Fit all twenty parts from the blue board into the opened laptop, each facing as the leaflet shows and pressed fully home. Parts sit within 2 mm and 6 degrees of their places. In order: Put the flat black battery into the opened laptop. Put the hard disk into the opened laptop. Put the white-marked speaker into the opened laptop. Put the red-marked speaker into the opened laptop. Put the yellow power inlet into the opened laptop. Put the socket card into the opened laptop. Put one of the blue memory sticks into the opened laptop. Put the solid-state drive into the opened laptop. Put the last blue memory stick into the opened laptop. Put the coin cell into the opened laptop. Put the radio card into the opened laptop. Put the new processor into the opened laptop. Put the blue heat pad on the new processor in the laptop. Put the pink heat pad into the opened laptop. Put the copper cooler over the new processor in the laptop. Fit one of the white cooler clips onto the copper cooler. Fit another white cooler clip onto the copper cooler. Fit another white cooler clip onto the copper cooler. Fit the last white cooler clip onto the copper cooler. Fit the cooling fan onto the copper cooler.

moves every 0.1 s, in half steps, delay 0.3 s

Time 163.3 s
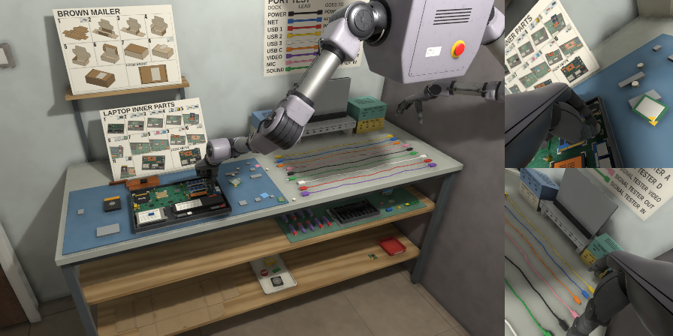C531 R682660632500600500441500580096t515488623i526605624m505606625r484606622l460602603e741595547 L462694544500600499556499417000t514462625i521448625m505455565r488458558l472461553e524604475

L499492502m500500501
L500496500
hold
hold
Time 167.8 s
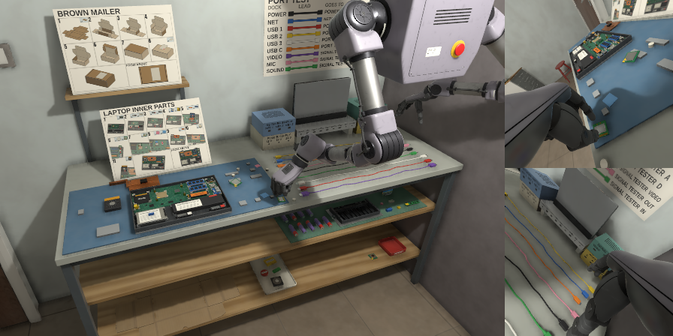C531 R682660632500600500441500580096t515488623i526605624m505606625r484606622l460602603e741595547 L530695525500600500591500541007t515469624i522438626m505457574r489460566l473463560e593615472

hold
L500502500
Lt500498500i500502500
Lt500494500i499505500
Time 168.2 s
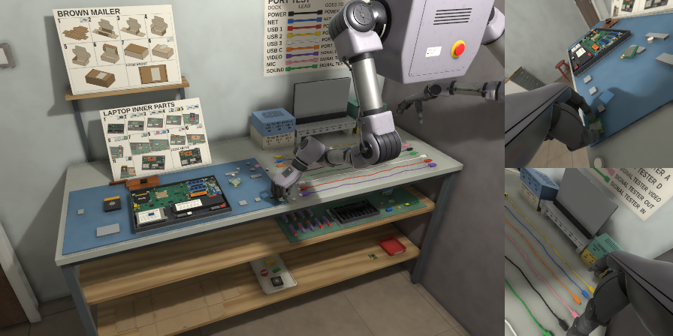C531 R682660632500600500441500580096t515488623i526605624m505606625r484606622l460602603e741595547 L530698525500600500591500541007t515469624i522438626m505457574r489460566l473463560e593615473

Li500501500
Lt500494500
Lt501493499
Lt501492499
Lt501492499
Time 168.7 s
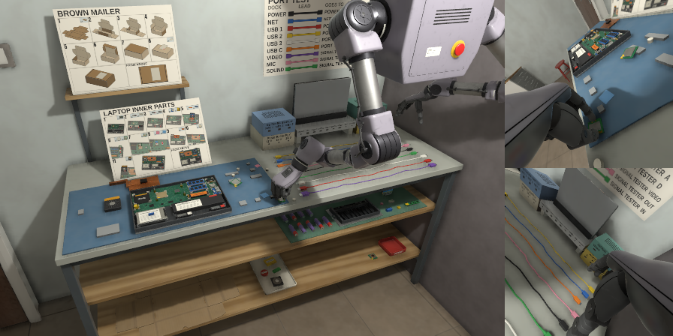C531 R682660632500600500441500580096t515488623i526605624m505606625r484606622l460602603e741595547 L530698526500600501591500541005t514467625i522439626m505457574r489460566l473463560e593615473

hold
Lt501495499i500502499
Lt501492497i499507498m500500499r500500499l500500499
Lt502487495i499511496m500500497r500500497l500500497
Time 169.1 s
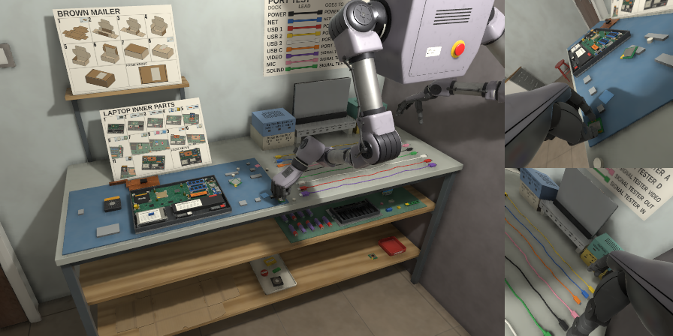C531 R682660632500600500441500580096t515488623i526605624m505606625r484606622l460602603e741595547 L530698526500600501591499541001t514464625i522439625m505457574r489460566l473463560e593615473

Lt502485494i499512496
L499500497m500500497r500500497
L498492499m500500497r500500497l500500498
L498476499t502485495m500500497l500500498
L500462500m500500497r500500497l500500498
L500460500m500500497r500499497l500500498
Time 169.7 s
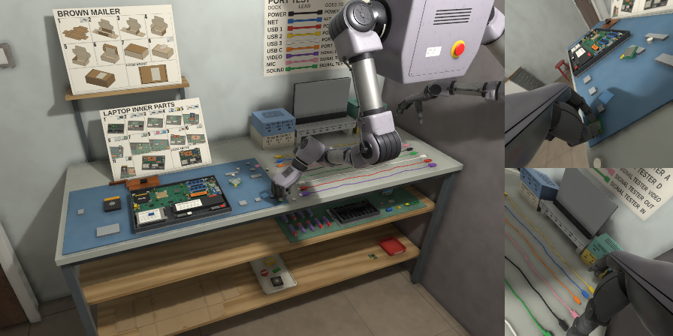C531 R682660632500600500441500580096t515488623i526605624m505606625r484606622l460602603e741595547 L530697525500600501591500541000t514463624i522440626m505457571r489460562l473463557e593615473

L499464502
L500480500m500500497r500499497l500499498
L500492500
hold
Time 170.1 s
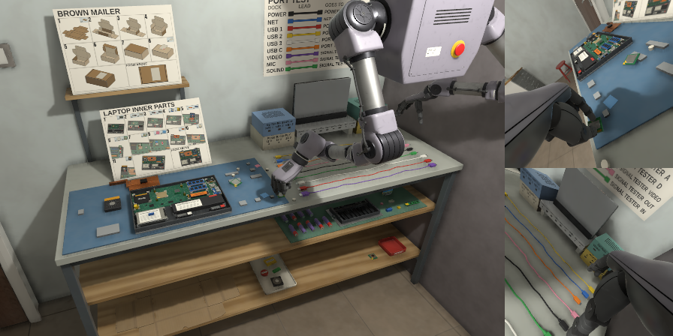C531 R682660632500600500441500580096t515488623i526605624m505606625r484606622l460602603e741595547 L530690526500600501591500541000t514462624i522439626m505457567r488459559l473463554e595613471

Lm500499498r500499499l500499499
L497500501
L490500502500506500500
L480500507500512500500m500499499r500499500l500499499
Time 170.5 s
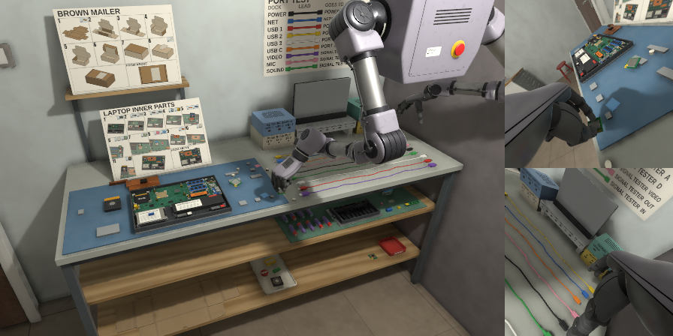C531 R682660632500600500441500580096t515488623i526605624m505606625r484606622l460602603e741595547 L530688526500600500591500541000t514462624i522439626m505456564r488458556l473462552e595613471

L463500515500520500500
L447500521502528501500
L439500522502534501500
L437500521502536501500
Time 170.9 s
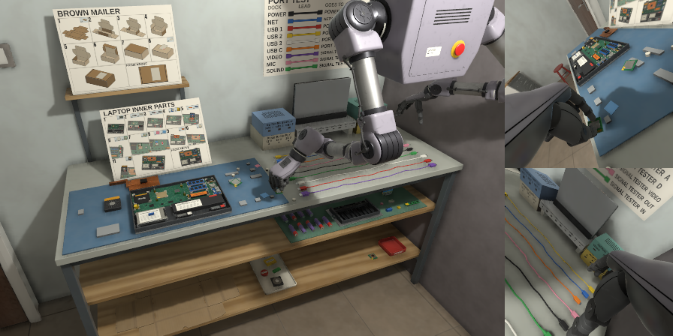C531 R682660632500600500441500580096t515488623i526605624m505606625r484606622l460602603e741595547 L526688527500600500594500533000t514462624i522439626m505455563r488457556l472460551e590614470

L436500523502536501500
L437498525502536501500
L437498525502536501500
L435500524502536501500
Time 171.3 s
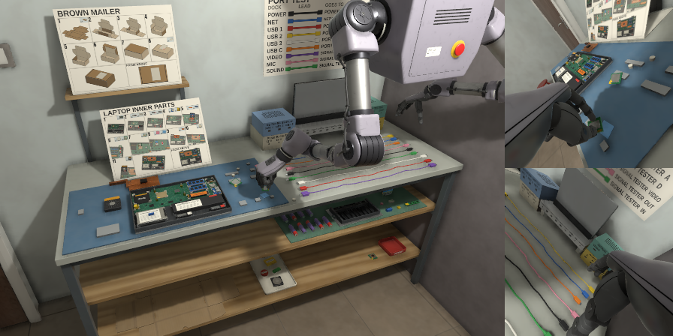C531 R682660632500600500441500580096t515488623i526605624m505606625r484606622l460602603e741595547 L512688532500600501600500507000t514462624i522439626m505455562r488457556l472460551e575614465

L436500523501536503500
L436498523501536503500
L435498524502536501500
L436498523502536501500
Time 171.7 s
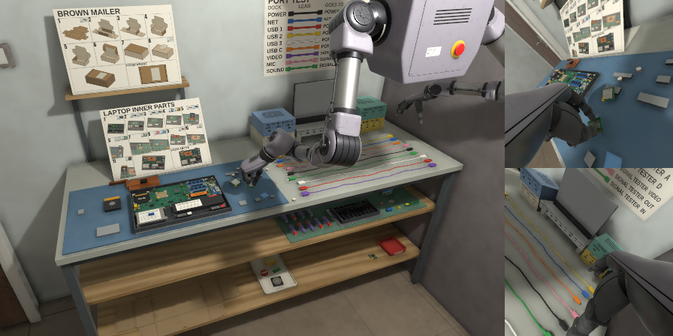C531 R682660632500600500441500580096t515488623i526605624m505606625r484606622l460602603e741595547 L498688537500600502598500481000t514462624i522439626m505455562r488457556l472460551e559612464

L435500524502538501500
L436500523502536501500
L438500523502536501500
L436500523501536503500
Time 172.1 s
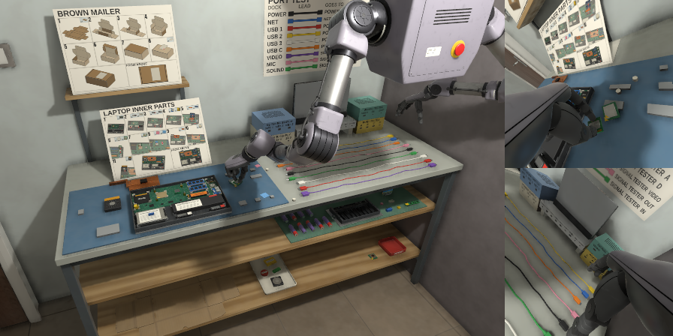C531 R682660632500600500441500580096t515488623i526605624m505606625r484606622l460602603e741595547 L485688543500600503589501454000t514462624i522439626m505455562r488457556l472460551e544608465

L435498524501536503500
L438498523500534500500
L440500522500532500500
L448502519501530503500
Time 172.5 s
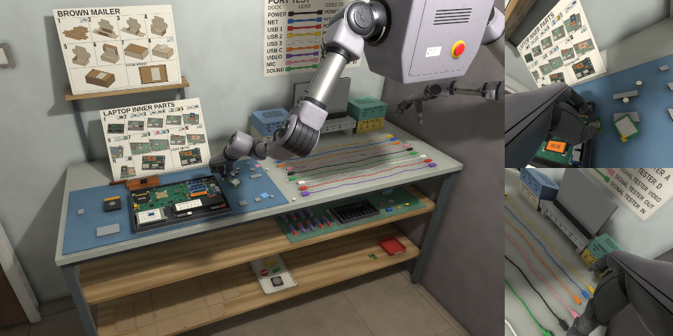C531 R682660632500600500441500580096t515488623i526605624m505606625r484606622l460602603e741595547 L471688548500600504574502432000t514462624i522439626m505455562r488457556l472460551e532606470

L464504513501522503500
L479504508499512502500
L492504503500504500500
hold
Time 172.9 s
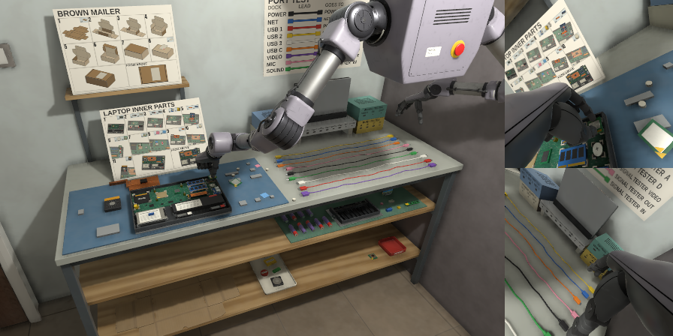C531 R682660632500600500441500580096t515488623i526605624m505606625r484606622l460602603e741595547 L460689552500600504558503419000t514462624i522439626m505455562r488457556l472460551e523604477

L501500498500500500500
hold
hold
hold
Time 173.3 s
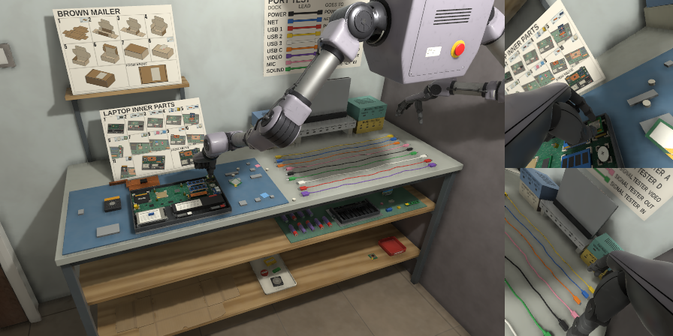C531 R682660632500600500441500580096t515488623i526605624m505606625r484606622l460602603e741595547 L459689552500600504556504417000t514462624i522439626m505455562r488457556l472460551e523604479

hold
L500504500t502488496i499511496
L500510500499500502500t502489497i499510497
L502514501497502503500t502491497i499509497
L502514501497502503500i500508497
L500512500t501492498m500500501
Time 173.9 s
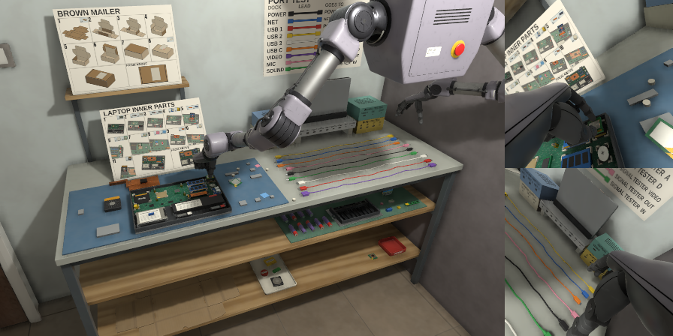C531 R682660632500600500441500580096t515488623i526605624m505606625r484606622l460602603e741595547 L459690552500600504556504417000t514462624i522439626m505455562r488457556l472460551e523605479

L500510500499500502500i499507498r500501501
L500510500t501493498m500501502l500500501
L500508500r500501502
L500506500m500501502
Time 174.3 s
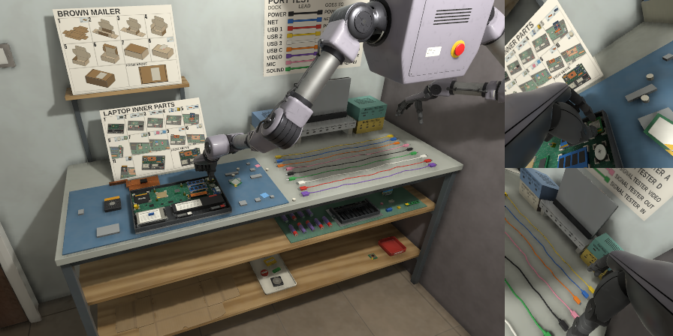C531 R682660632500600500441500580096t515488623i526605624m505606625r484606622l460602603e741595547 L459693552498600502555503417000t514462625i522439626m505455563r488457556l472460551e524607481

L500506500
Li500506498l500501501
hold
L501504498
L501500498r500500501
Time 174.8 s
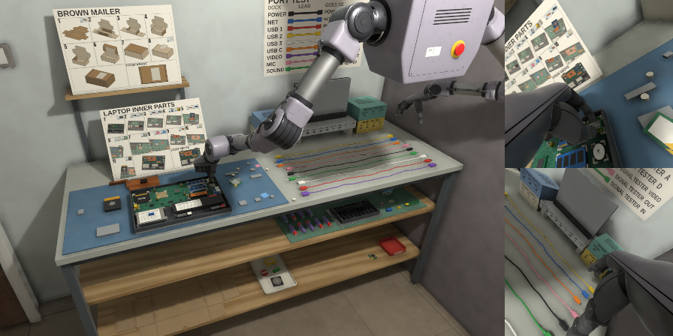C531 R682660632500600500441500580096t515488623i526605624m505606625r484606622l460602603e741595547 L459694552498600503555503417000t514463625i522440626m505456565r488458558l473461553e525607482

L501498498
L500494500
L500492500
L500492500
L500496500t501498499m500500501
hold
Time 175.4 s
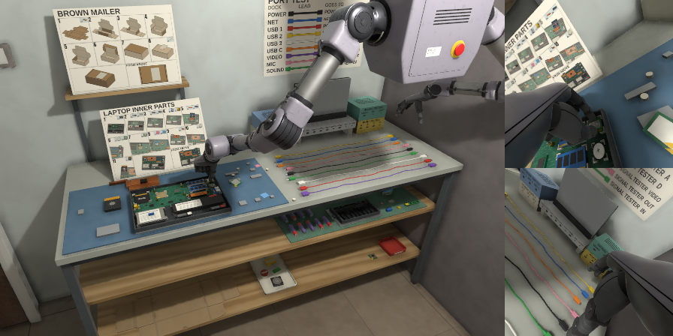C531 R682660632500600500441500580096t515488623i526605624m505606625r484606622l460602603e741595547 L459693552498600502555503417000t514461624i521443625m505456565r488458559l473461553e524607481

L500500500t500506502i500499502m500501509r500502507l500501507
Lt500504501i500498501
Lt500499500i500502499m500500504r500501504l500501503
Lt500502501i500501500m500499502r500500502l500500501
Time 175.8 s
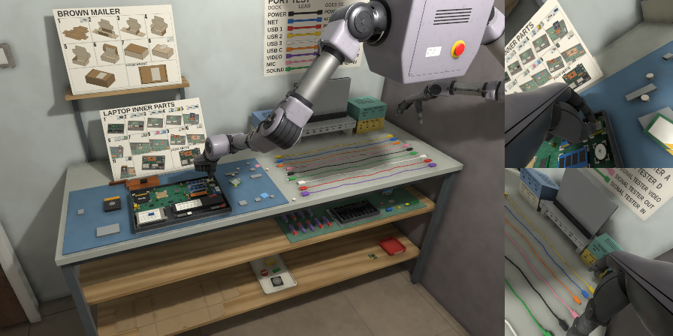C531 R682660632500600500441500580096t515488623i526605624m505606625r484606622l460602603e741595547 L459692552498600502555503417000t515457623i521445624m505456566r488458559l473461553e524606481

Lt500502501
hold
Lt500504500i500498500l500500501
L503494499t500506500i501495500
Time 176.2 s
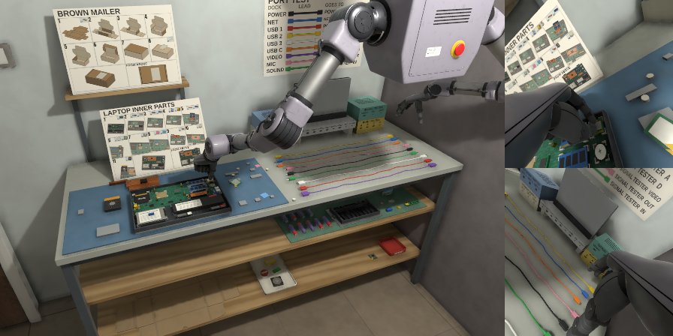C531 R682660632500600500441500580096t515488623i526605624m505606625r484606622l460602603e741595547 L459692552498600502555503417000t515461624i521444626m505456574r489460566l473462559e524606481

L507488499503498499500t500508500i501493500
L517486496505490498500
L529486493507484499500
L546492489509476499500
L556498487513472501500
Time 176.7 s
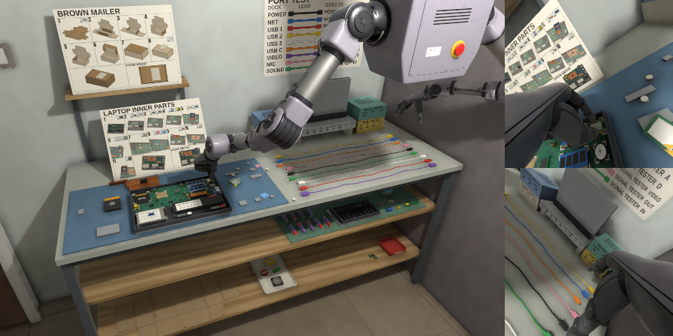C531 R682660632500600500441500580096t515488623i526605624m505606625r484606622l460602603e741595547 L460690552498600504557504418005t515468625i522439625m505456574r489460566l473462560e525605478

L562500487514470502500
L561502489515468500500
L557502489513470499500
L552502490512474498500
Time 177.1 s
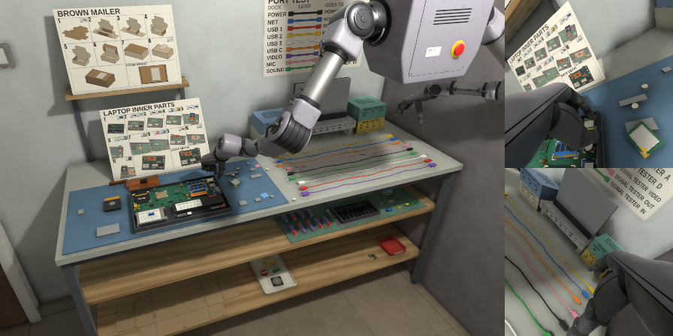C531 R682660632500600500441500580096t515488623i526605624m505606625r484606622l460602603e741595547 L470689550497599510571510430008t515470625i522437626m505456574r489460566l473462560e534607469

L538502492509482499500
L521502496506488501500
L509500499
L503500499
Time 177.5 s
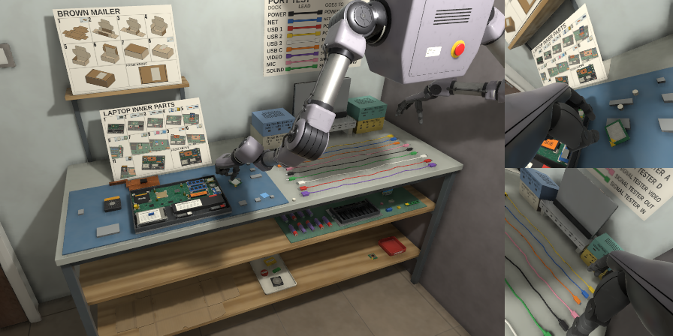C531 R682660632500600500441500580096t515488623i526605624m505606625r484606622l460602603e741595547 L481689548494598518583515447008t515470625i522437626m505456574r489460566l473462560e544608465

L500500500501500498500
hold
L500500500
hold
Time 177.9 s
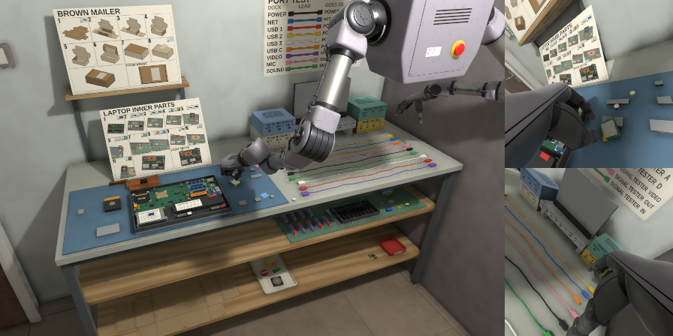C531 R682660632500600500441500580096t515488623i526605624m505606625r484606622l460602603e741595547 L483689548493598520585516450008t515470625i522437626m505456574r489460566l473462560e545608464

hold
L502508505
L505516513502500501500
L509522519503500499500
L507526520503502499500
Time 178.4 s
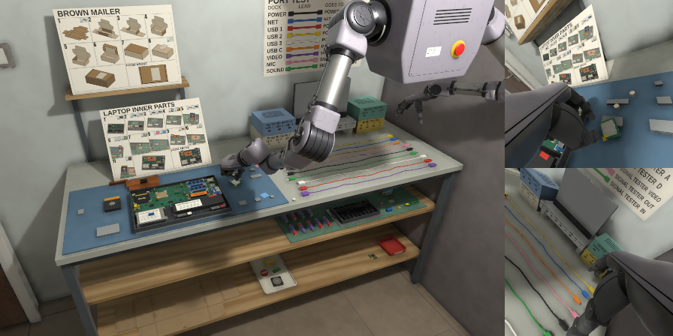C531 R682660632500600500441500580096t515488623i526605624m505606625r484606622l460602603e741595547 L483689548494598520585516450008t515470625i522437626m505456574r489460566l473462560e545609465

L504524515
L501518507
L500512500
L498508499
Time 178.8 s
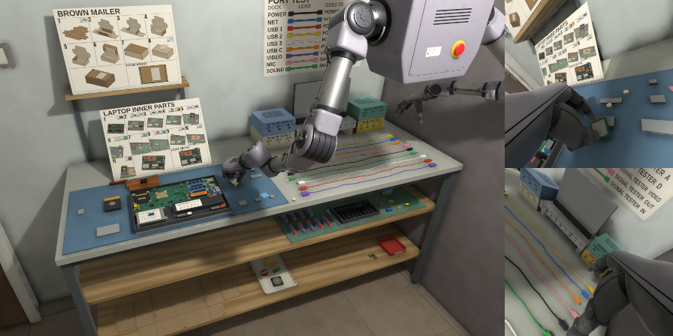C531 R682660632500600500441500580096t515488623i526605624m505606625r484606622l460602603e741595547 L485695552494597522585516450008t515470625i522437626m505456574r489460566l473462560e548613470

L499504502
hold
L500502500
Lt500497500i500501500
